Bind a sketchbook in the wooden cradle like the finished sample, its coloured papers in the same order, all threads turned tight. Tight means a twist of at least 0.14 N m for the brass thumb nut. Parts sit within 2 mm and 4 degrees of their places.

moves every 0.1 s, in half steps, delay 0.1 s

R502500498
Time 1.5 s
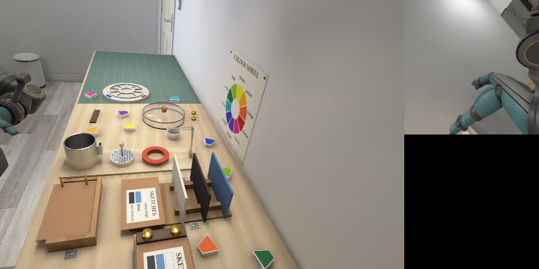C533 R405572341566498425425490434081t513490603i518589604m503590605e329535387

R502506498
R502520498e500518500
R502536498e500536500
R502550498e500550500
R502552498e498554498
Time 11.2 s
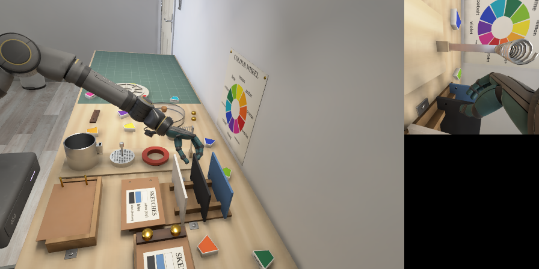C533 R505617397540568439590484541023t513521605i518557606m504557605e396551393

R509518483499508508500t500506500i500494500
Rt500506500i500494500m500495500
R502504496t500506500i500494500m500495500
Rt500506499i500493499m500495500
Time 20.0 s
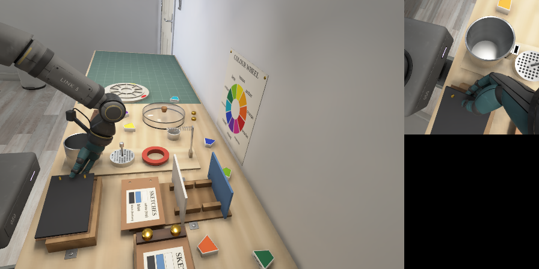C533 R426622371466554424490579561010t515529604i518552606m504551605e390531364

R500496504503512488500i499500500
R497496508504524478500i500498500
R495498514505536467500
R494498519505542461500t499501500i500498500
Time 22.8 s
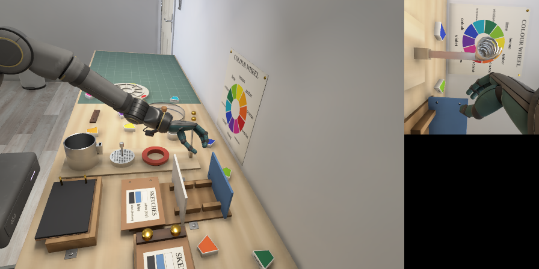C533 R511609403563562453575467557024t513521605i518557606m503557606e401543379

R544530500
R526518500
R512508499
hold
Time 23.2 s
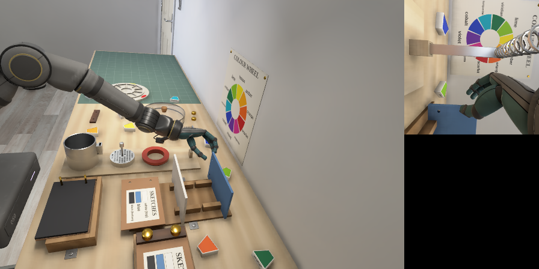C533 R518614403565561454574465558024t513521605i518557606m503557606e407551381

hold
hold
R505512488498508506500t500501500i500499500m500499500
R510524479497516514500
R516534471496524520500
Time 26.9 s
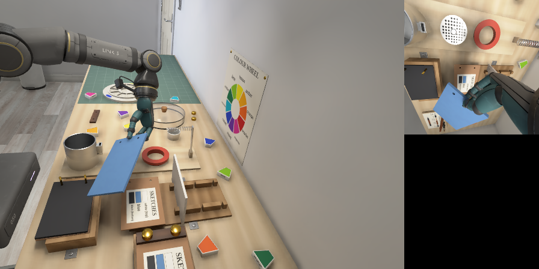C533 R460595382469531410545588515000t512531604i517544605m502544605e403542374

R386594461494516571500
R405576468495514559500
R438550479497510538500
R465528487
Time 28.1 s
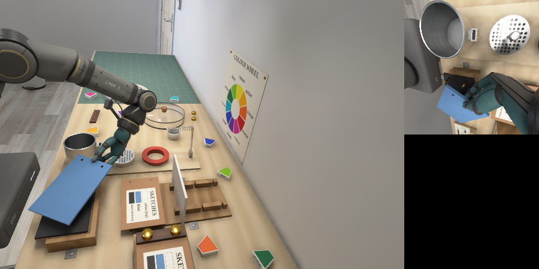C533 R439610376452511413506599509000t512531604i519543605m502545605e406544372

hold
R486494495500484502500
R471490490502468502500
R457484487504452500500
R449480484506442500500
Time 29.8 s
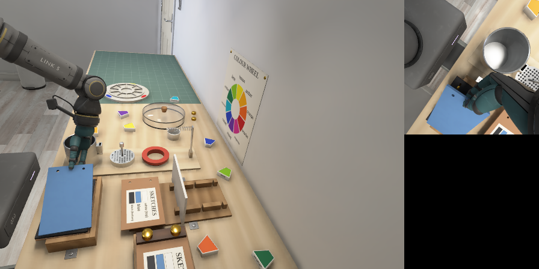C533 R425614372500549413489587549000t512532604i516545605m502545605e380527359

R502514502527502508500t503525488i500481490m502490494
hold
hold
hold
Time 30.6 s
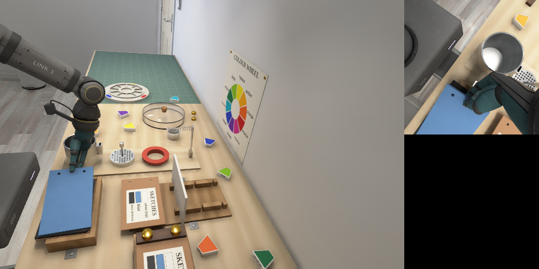C533 R425616372498561420486579560000t513533603i517546606m505546606e379526357

R504506498510512503500
R504510498514514503500
R504512498516512503500t502523489i499479489
R502514498516508503500
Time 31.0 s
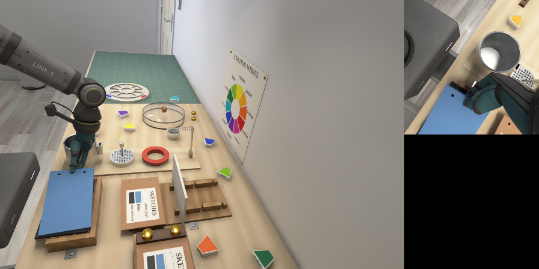C533 R425617372493564424489576565000t513534603i517546606m505546606e379526357

R502512498516504503500
R502510498512502503500
hold
hold
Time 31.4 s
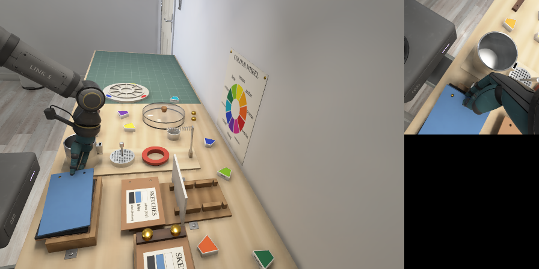C533 R425619373490569428490571570001t514533604i518548606m505545605e379526356

hold
hold
R502502496
R502500496
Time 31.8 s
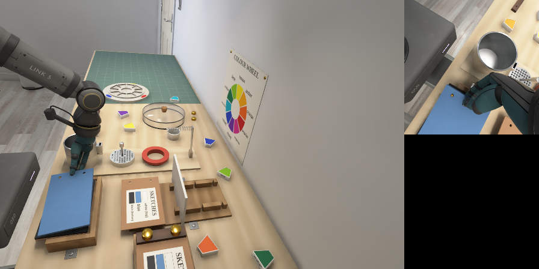C533 R426619373490569429490571570001t515533604i518548606m505545605e379526356

hold
R502500494t499523489i498476488
R503502494
R502504496
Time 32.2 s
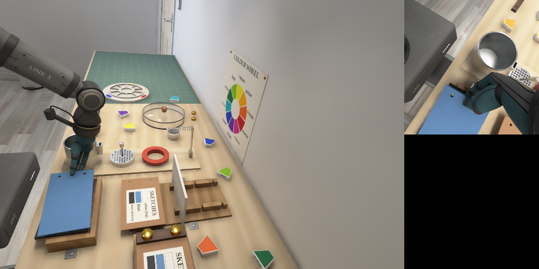C533 R426619372490569429489570570001t514533603i518547606m505546606e379526356

R502504498
R502506500
hold
hold
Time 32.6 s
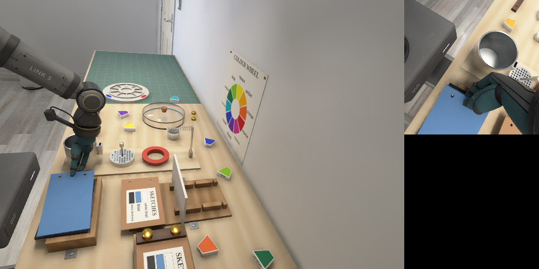C533 R426619372490570429489570570001t514533603i518547606m505546606e379526356

hold
Rt500522490i498477488m499488493
hold
hold
R500502498504502496500t500511496i499488495m502494497
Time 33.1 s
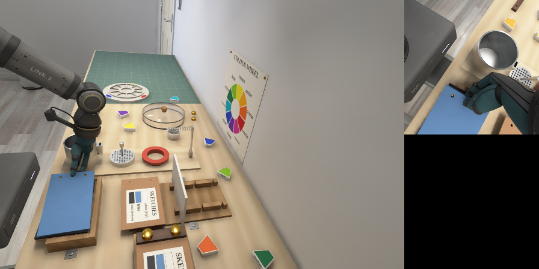C533 R426620372490570429489570570001t513533603i518547606m502546606e379526356

R500504498505504490500t501500500i501500500m502499500
R500506498509506485500t501499500i500501500m502501500
R500506498510506481500t500498500i500501500m501501500
R500504498510506481500t500498500i499501499m501502499
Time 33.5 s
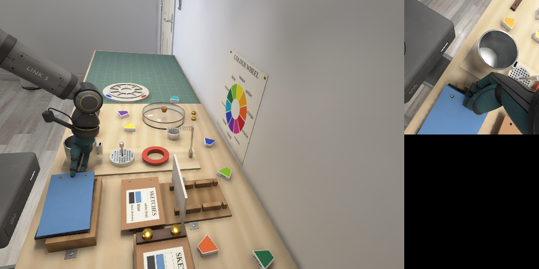C533 R426620372491571430493569572004t513532603i518550607m503548607e377526355

R500502498508508481500t500497500i500502499m501502499
R500502502511518487500t500494501i500505499m500505499
R500500506513528491500t500493501i500504499m500504498
R503500510517538493500i500502500
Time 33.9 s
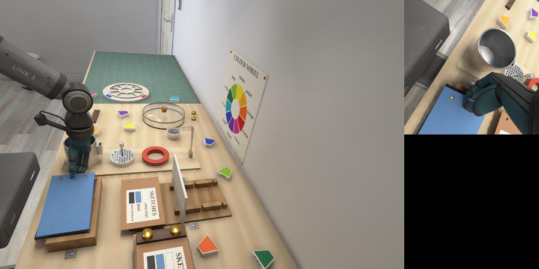C533 R425621372495575434503566575010t513529604i518552606m504552606e372525353

R503500514520544494500t500499500i500499500m499501499
R503500514518542497500
R503500512516534497500m499499500
R505500508m500498500
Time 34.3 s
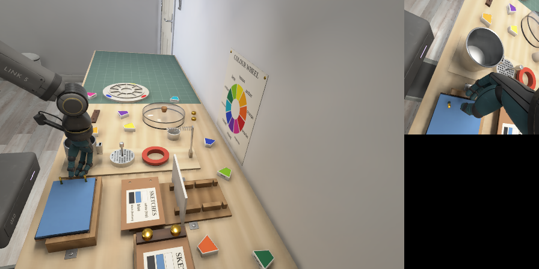C533 R425621374485581444522558578016t513525604i518553605m503554605e370525353

R506502503
R502502500502504500500
R498498498
R498474500
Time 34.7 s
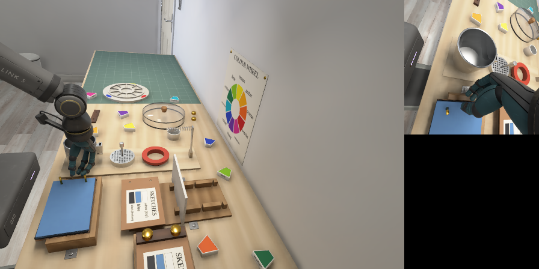C533 R426622376481584449529555578015t513525604i518553605m503553605e370525352

R506448505500502498500t499497501i500504500m500504501
R532422519495512488500t499495501i500505500m500505501
R557410531490522475500t500496500
R586414543483538459500m500502500
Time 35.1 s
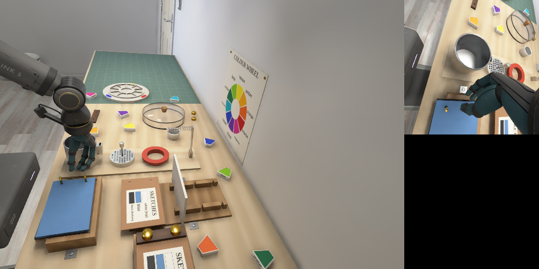C533 R426616376481584449532554578020t513523605i518556605m503555605e367524352

R607424553479548446500
R623438560479552436500
R634450563482552429500
R644468564488546427500
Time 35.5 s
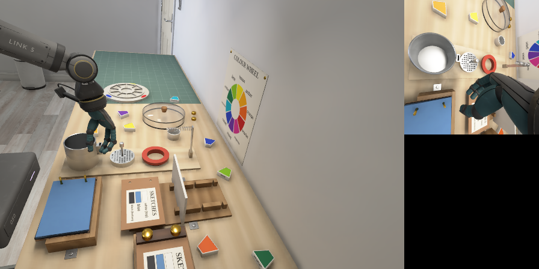C533 R441603383490582443560551562024t513521604i518558605m503557605e370525353

R650484562492538426500
R653502560496530426500
R653520554498522428500
R644546540501516434500
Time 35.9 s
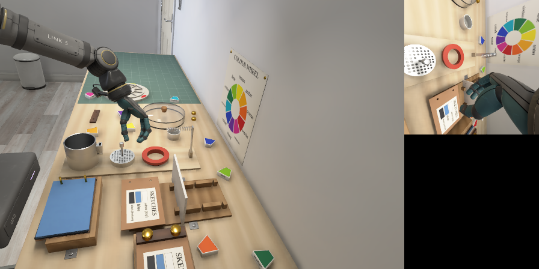C533 R464599393506579439587525542024t513521604i518558605m503557605e384528360

R628568522501512444500
R594582498501506460500
R559584483
R528562480
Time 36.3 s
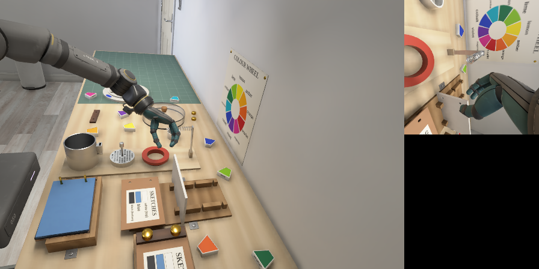C533 R485607398525574438594497533024t513521604i518558605m503557605e397536370

R513536485500500496500
hold
R502506496
hold
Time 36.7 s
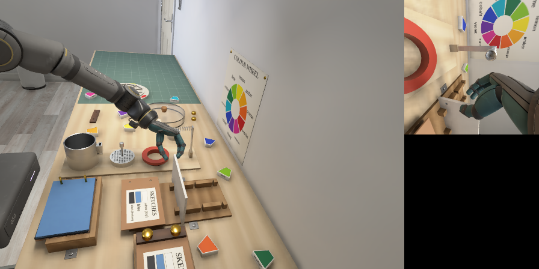C533 R489614395528573437594492533024t513521604i518558605m503557605e400539372

hold
R505512488t500501500i500499500m500499500
R508524477
R513534469
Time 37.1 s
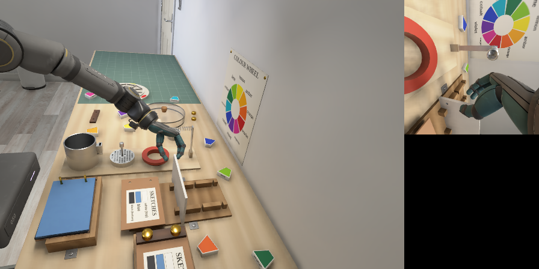C533 R489615395528573437594492533024t513521604i518558605m503557605e400539372

R513534469t500502500i500497500m500497500
R512526475t500504500i500495500m500495500
R509518483t500504500i500494500m500495500
Rt500504500i500494500m500494500
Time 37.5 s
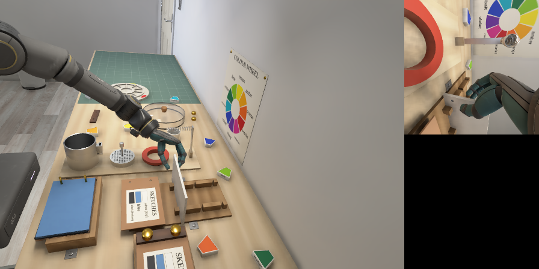C533 R491620391528573437594492533019t513523604i518555606m503554605e402540372

R502504496t500504500i500494500m500494500
Rt500504500i500494500m500494500
Rt499504500i500494500m500494500
Rt499504500i500494499m500494499
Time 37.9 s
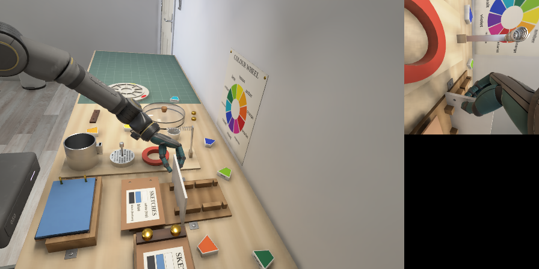C533 R491621390528573437594492533007t513528604i518548606m503547606e403541372

Rt500501500m500498499
Rt501510497i499492497m500496498
Rt502520491i498487494m501493496
R500494498t503527486i498482490m501491494
R500472500t503526487
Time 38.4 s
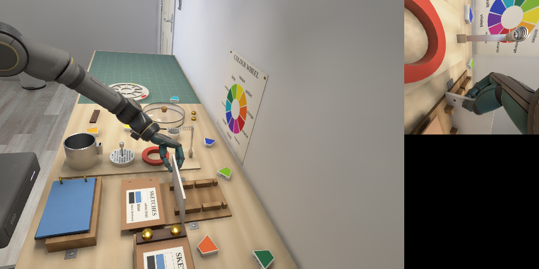C533 R491621390528573437594492533001t513531604i517544605m503544605e403541372

R498446502500500502500i499481491m500490495
R496414502499500510500
R492392503494500521500
R484384497489500539500
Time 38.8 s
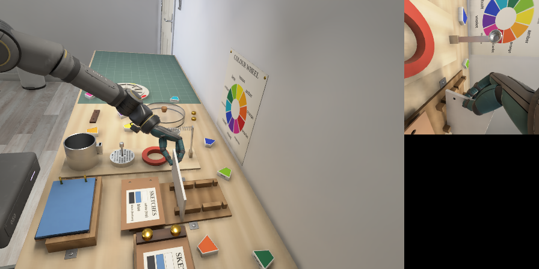C533 R491613390526573437594495533000t513531604i518543606m501544605e401538370

R469392494483500558500
R455418492480500574500e521508482
R443448491479498586500e540524493
R435476487477498592500e550540504
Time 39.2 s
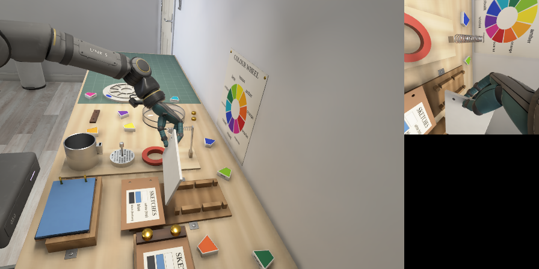C533 R486597389505572430592524532000t513531604i518543606m501544605e399536366

R428494484476498594500
R422508478476500594500
R414520475476500594500
R399534468475500592500
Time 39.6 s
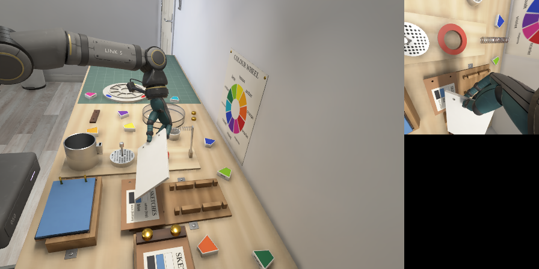C533 R474596386473557422568568526000t513531604i518543606m501544605e407542367

R387546465475500588500
R372560458475500582500t503526487m503490494
R368568457478500572500
R378564458481502558500
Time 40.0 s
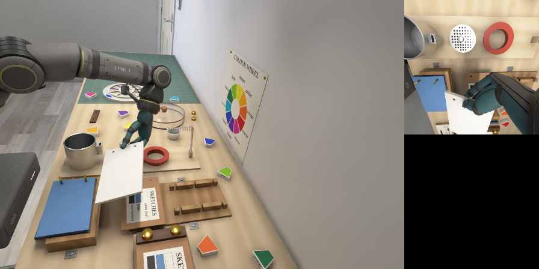C533 R456602381454529416530594517000t513531604i518543605m501543605e411547368

R399554464486502545500
R432536476490502529500
R463522485
hold
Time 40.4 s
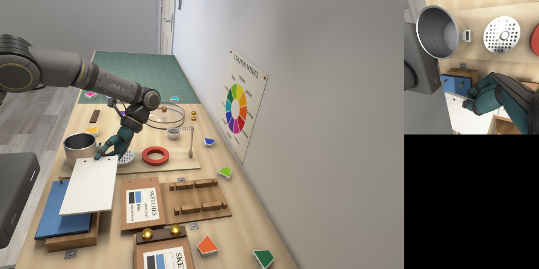C533 R441609376448512415507599510000t513530604i518543605m501543605e411546366

hold
hold
hold
hold
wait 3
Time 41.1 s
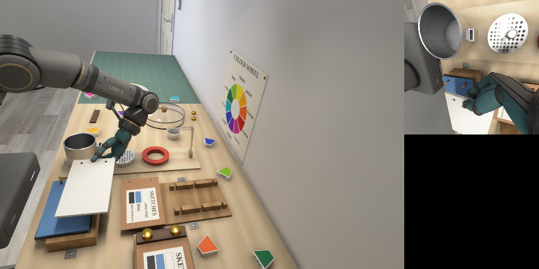C533 R439610375448511415505599509000t513530604i518543605m501543605e411546366

hold
R475502494500496500500
R451506488500492500500
R428510482502490502500t502527487m503489494
R422514478508488503500
R438518483521492506500
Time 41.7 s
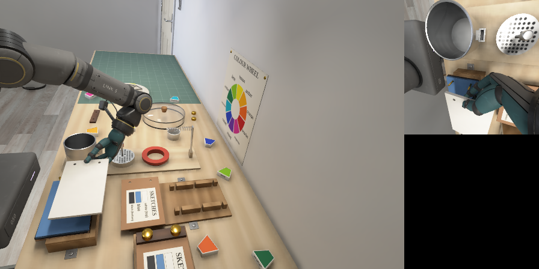C533 R434611374451511414505599509000t513530604i518543605m502543605e407542365

R459522487533494511500m500491495
R479526492541498513500e487482463
R490524495541500515500
R496518496531500509500
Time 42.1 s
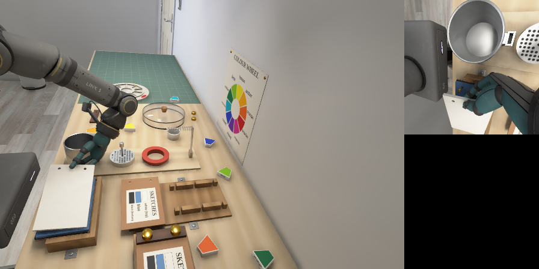C533 R426615372454520414500597523000t511530604i518542605m505544605e402537361

R500510498519500506500
hold
Rt503527487i497481490
hold
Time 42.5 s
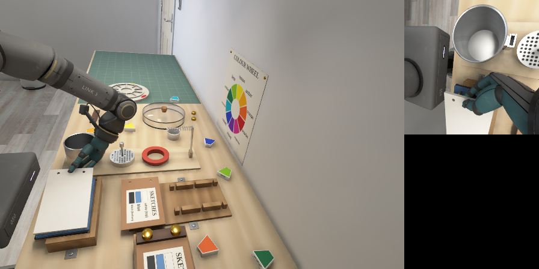C533 R425617372452529417495593536000t513531604i519543606m504544605e402536358

hold
R500504498504500502500
R502508498508500503500
R502510498514500505500
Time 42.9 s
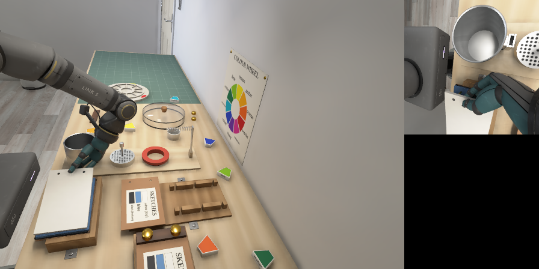C533 R425618372452530417495593536000t514531604i518544606m504544605e402536358

R502512498521500506500
R502512496523500508500
R502512498523500508500
R502508498517500507500t501525488i498479489
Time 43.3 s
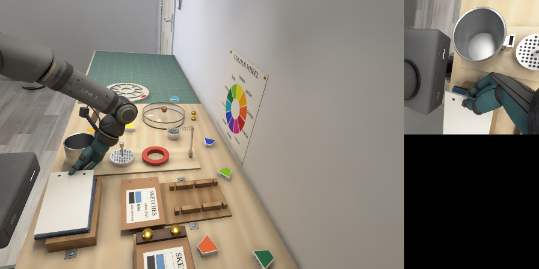C533 R426620372451536420493589544000t515532604i518545606m504543605e403536356

hold
hold
hold
R500500498502500500500
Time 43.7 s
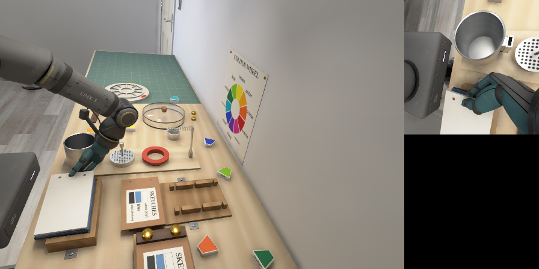C533 R426621372450540423490586551000t515532604i517545606m504542605e403536355

Rt499525488m500494497
hold
R500500500500500498500t499519491i500483492m500495497
R500500498505504486500t499507498i500494498m500498499
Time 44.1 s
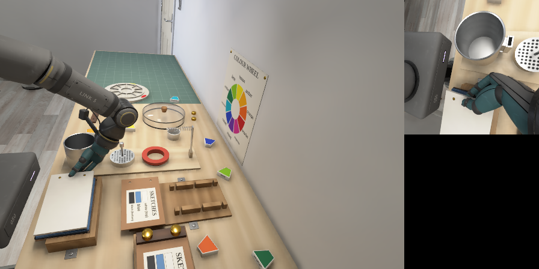C533 R426621372450540423490585551000t515532604i517545606m504542605e403536354

R498498498511508469500t500499500i501500500m500500499
R498496496518512452500t500499500i501501500m500502500
R498494496523514442500t500498500i500501500m500502500
R498494496523516442500t500498500i499502500m500503500
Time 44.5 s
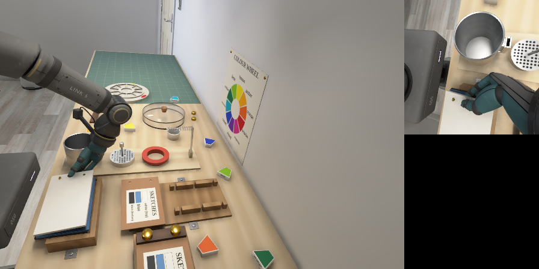C533 R426621372454550427502583555003t516530604i517547606m504543605e396532354

R496494496524514446500t500495500i499509500m500508500
R496496500521508460500t498494500i500510500m500509500
R496498504522502472500t497494500i501504499m499508499
R495498510523498482500t498499500i501499499m499506499
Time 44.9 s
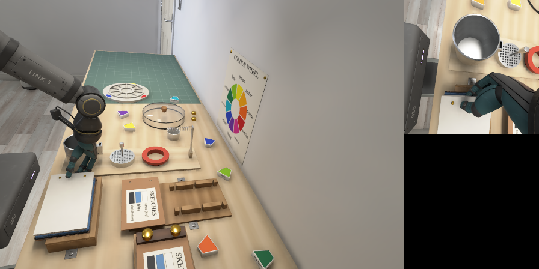C533 R425621372466570437529571564014t515525604i516554606m504550605e379526353

R495498514523496486500t499502500i501498499m499502500
R495498516521494488500m500499501
R495500514517494491500m500497501
R501502510
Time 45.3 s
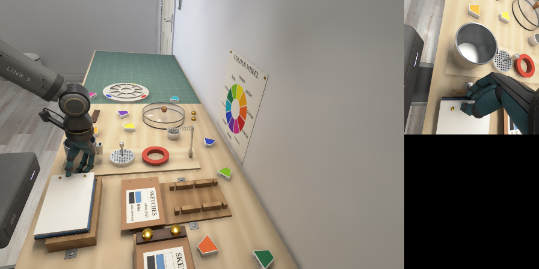C533 R424621374474580446534560572017t513525604i517553605m503555605e371525353

R502504506
R502504500
R496500498
R498478500
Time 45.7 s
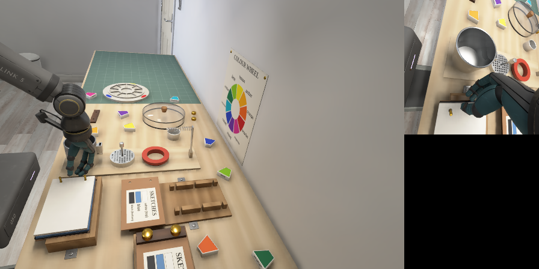C533 R424622375477583449534556575015t513525604i517553605m503553605e369525354

R506454503
R527432514496500502500
R554424524492498505500
R587436535485496507500
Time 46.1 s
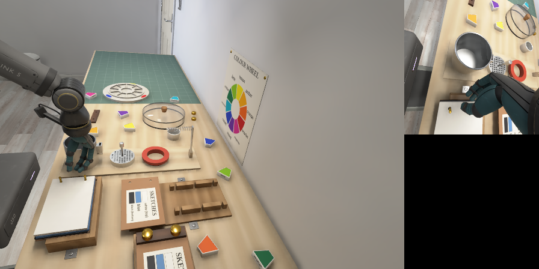C533 R425616376477583449534556575015t513525604i517553605m503553605e367524354

R614456543481494508500
R634484545477492510500
R642508544477492510500
R642534541477492508500
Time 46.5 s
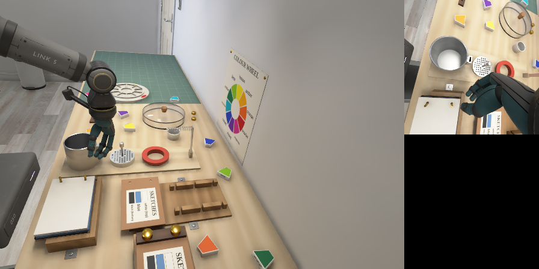C533 R440608382475577441529564571015t513525604i517553605m503553605e384527353

R633552535477492508500
R611558527480494506500
R586552521484494503500
R555536514490496503500
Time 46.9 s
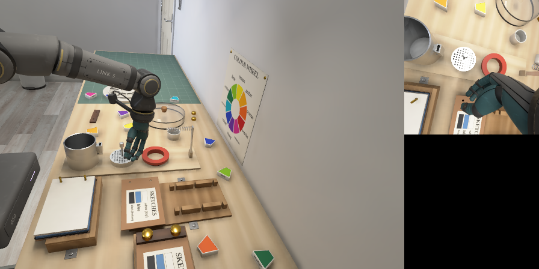C533 R461613388474568431523574564015t513525604i517553605m503553605e408541359

R531520508
hold
hold
hold
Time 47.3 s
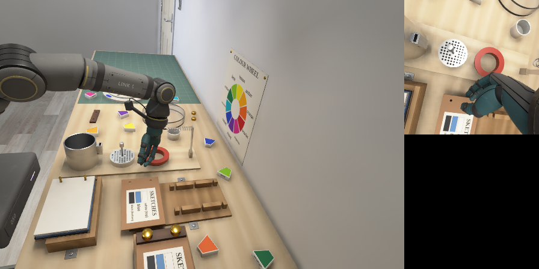C533 R468617389474564428521577561015t513525604i517553605m503553605e415549363

hold
R502522496
R502542494
R502556494
R502554494
